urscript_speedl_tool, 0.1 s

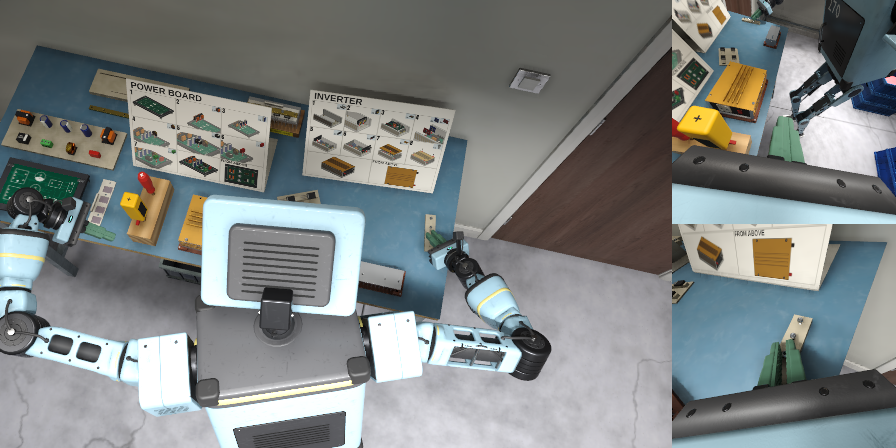R 398 1710 592, -36 57 74, 89 -1 45, 8. L -492 1481 493, 80 58 -17, -21 0 -98, 0. Base. Camera 1738, 6 94 34, 100 -6 0

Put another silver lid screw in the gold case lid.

speedl(in_tool([0.049, 0.001, -0.034, 0.00, 0.00, 0.00]), a=5) # right
rq_move(255) # right
speedl(in_tool([0.000, 0.000, 0.000, 0.00, 0.00, 0.00]), a=5) # left
rq_move(255) # left
set_base([0.000, 0.000, 0.00])
